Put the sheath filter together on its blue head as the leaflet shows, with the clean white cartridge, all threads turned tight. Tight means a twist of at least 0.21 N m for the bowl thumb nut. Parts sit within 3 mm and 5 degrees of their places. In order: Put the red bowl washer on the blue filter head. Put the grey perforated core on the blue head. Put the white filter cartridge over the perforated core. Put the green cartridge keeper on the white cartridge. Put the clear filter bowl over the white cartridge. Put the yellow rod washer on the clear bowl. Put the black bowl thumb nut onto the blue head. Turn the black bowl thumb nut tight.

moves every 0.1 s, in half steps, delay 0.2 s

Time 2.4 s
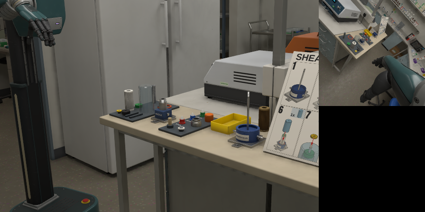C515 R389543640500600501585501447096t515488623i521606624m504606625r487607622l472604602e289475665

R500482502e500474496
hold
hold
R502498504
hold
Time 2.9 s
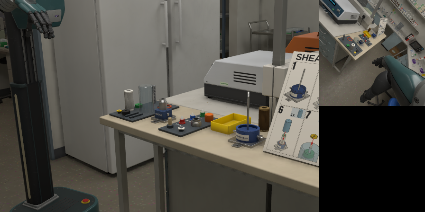C515 R389538640500600501585501447096t515488623i521606624m504606625r487607622l472604602e290467664

hold
hold
B500497502
B501494504
B501492507
B501490508
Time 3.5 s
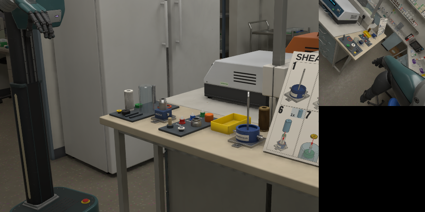C515 R389537640500600501585501448096t515488623i521606624m504606625r487607622l472604602e290467664

B501487510
R500498504 B502484512
B503482514
B503480516
B503478517
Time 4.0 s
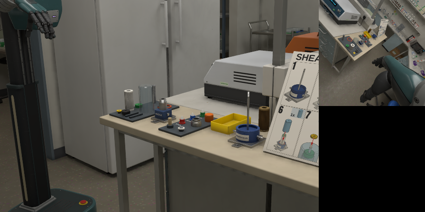C515 R391537636500600501587501450096t515488623i521606624m504606625r487607622l472604602e291467656

B503476519
B503474521
B504471523
B504469524
B504467526
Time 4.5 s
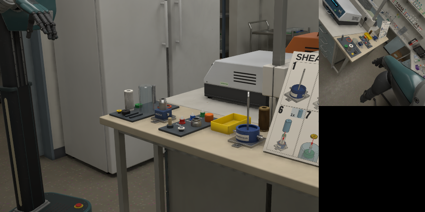C515 R395537627500600501590501456096t515488623i521606624m504606625r487607622l472604602e293467641

B505465527
B505463529
B506462530
B506460532
B506459532
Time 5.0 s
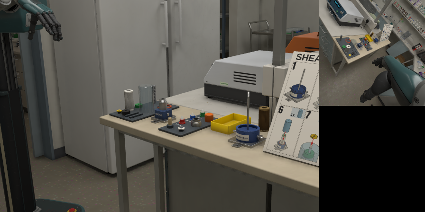C515 R401537616500600501594501465096t515488623i521606624m504606625r487607622l472604602e299467620

B506457534
B506456535
B506454536
B507453536
B507452537
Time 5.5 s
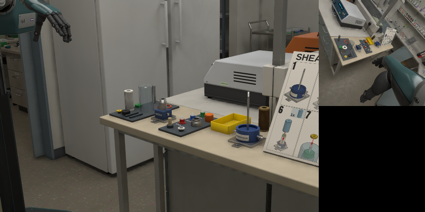C515 R411537602500600501597501477096t515488623i521606624m504606625r487607622l472604602e309467594

B507451539
B507450540
B508450540
B508450540
B508449540
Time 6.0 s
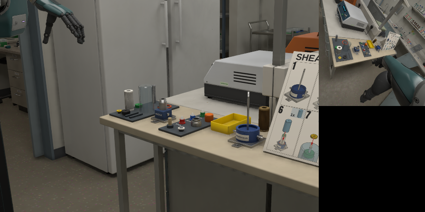C515 R423537588499600501600501491096t515488623i521606624m504606625r487607622l472604602e324467565

B507448540
B507448541
B508448541
B508448541
B508448541
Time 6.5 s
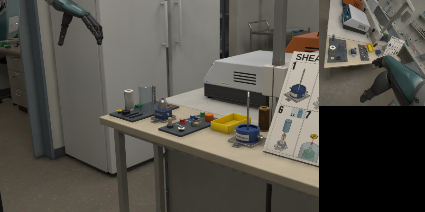C515 R439537575499600501600501506096t515488623i521606624m504606625r487607622l472604602e344467538

B508448541
B508449540
B507449540
B507450540
B507450539
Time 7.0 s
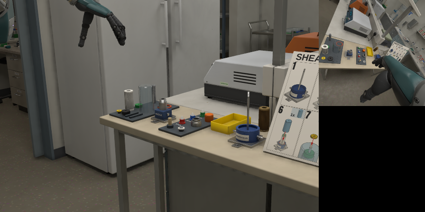C515 R457537565499600501598501521096t515488623i521606624m504606625r487607622l472604602e369467513

B507452538
B507452537
B507453537
B507454536
B506456535
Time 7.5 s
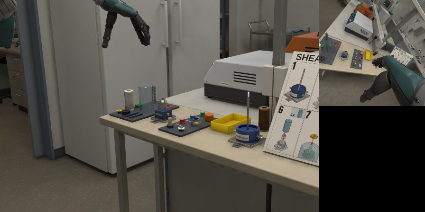C515 R475537558499600500594501535096t515488623i521606624m504606625r487607622l472604602e395467494

B506458533
B506459532
B506460531
B505462530
B505464529
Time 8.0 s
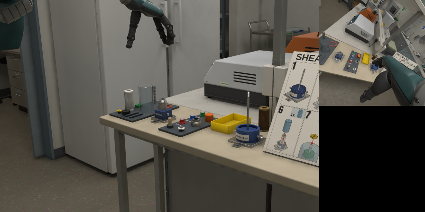C515 R492537554499600500588501547096t515488623i521606624m504606625r487607622l472604602e421467480

B505466527
B504467525
B504469524
B504472523
B503474521
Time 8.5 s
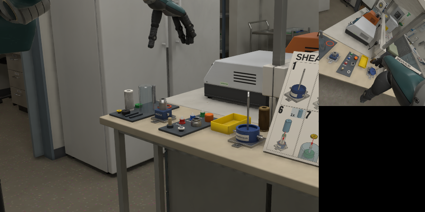C515 R506537552499600500583501556096t515488623i521606624m504606625r487607622l472604602e443467471

B503476519
B503478517
B502481515
B502483513
B502485511
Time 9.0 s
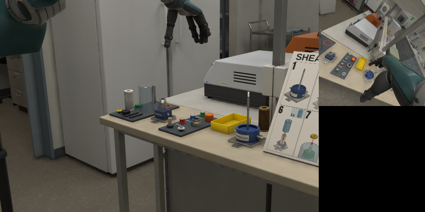C515 R517537552499600500578501562096t515488623i521606624m504606625r487607622l472604602e460467467

B502488510
B501490508
B500493506
B500495504
hold
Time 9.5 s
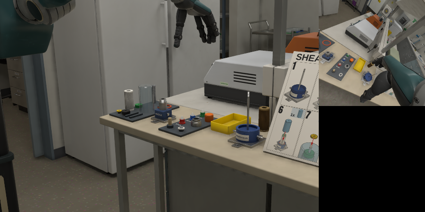C515 R522537552499600500576501565096t515488623i521606624m504606625r487607622l472604602e469467465

hold
hold
hold
R500500502502500500500
R502504504504502502500e504516494
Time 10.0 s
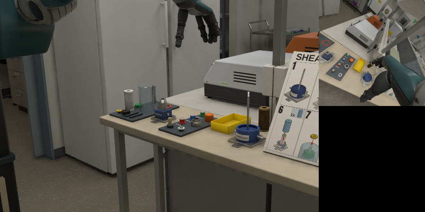C515 R523537552499600500575501566096t515488623i521606624m504606625r487607622l472604602e470467464

R506508506508502504500e511530491
R509512511510502505500e517544487
R511516517514502507500e521554487
R513522525515502509500e529566492
R512526535517502511500e534576496
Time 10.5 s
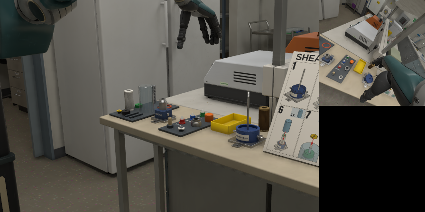C515 R524539553496600505576499565096t515488623i521606624m504606625r487607622l472604602e473473462

R511530545517500513500e542582505
R509534557517498515500e547586515
R504536570517494515500e552586527
R499536586517492513500
R490532598515488513500
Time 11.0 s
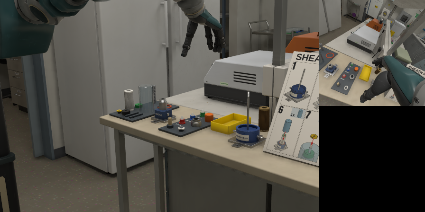C515 R528547564485597520576498565096t515488623i521606624m504606625r487607622l472604602e483493463

R482528605511484513500e560572568
R475522613508482508500e559556580
R467514616506480506500e557540588
R459514614504480504500e551532591
R455506610502480500500e545520593
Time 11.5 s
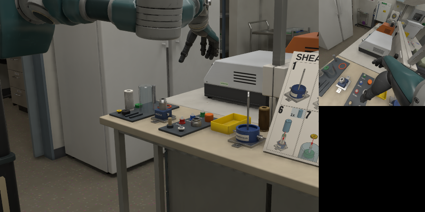C515 R525555591470591528567499574096t515488623i521606624m504606625r487607622l472604602e499514480

R452502603500478498500e539512592
R452498593498480496500e531504586
R455496579496482496500e523500580
R458494568496484494500e518494569
R463496554498486494500e513492557
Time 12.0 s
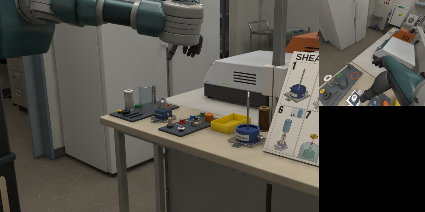C515 R514557619464591522551500586096t515488623i521606624m504606625r487607622l472604602e511520505

R472496540498490494500e509488547
R480496527498494496500
R487496515
R492498506
hold
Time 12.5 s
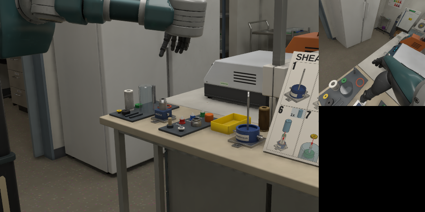C515 R506556633467593515541500591096t515488623i521606624m504606625r487607622l472604602e514517520

hold
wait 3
R494498502
hold
hold
hold
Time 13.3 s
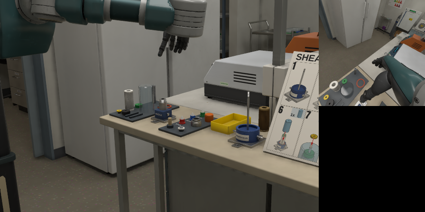C515 R505556633467593515541500591096t515488623i521606624m504606625r487607622l472604602e515517521

hold
Ri499500500m500491500r500498500
Ri497500500m500470494r500475500l501490505
Ri495500500m501447474r501445484l504460505
Ri495500500m502450453r502441459l507438483
Rm502470457r502462446l506448457
Rr501488462l503476456
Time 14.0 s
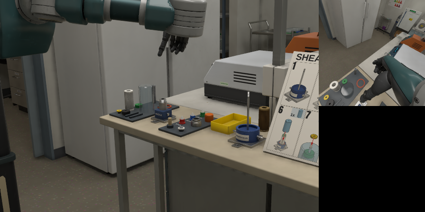C515 R505556633467593515541500591080t515488623i517605624m505561609r488564614l474577610e515517521

Rr501499484l500498474
R496500500m500500498l500501491
Rr500500499l500501497
Rr500500499l501500498
hold
hold
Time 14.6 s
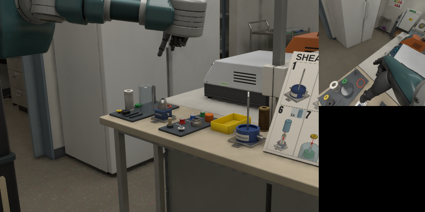C515 R505556633467593515541500591072t515488623i515605624m506544574r490540566l479539560e515517521

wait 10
R494518504500498498500t500505502i500490502
R491540510t500510501i500484500
R491570517498498500500t500511501i500484497
R489592521500496500500t500511500i500488491
R487608523500496500500t500510495i500495492e492542528
R487610523t500510492i500498496
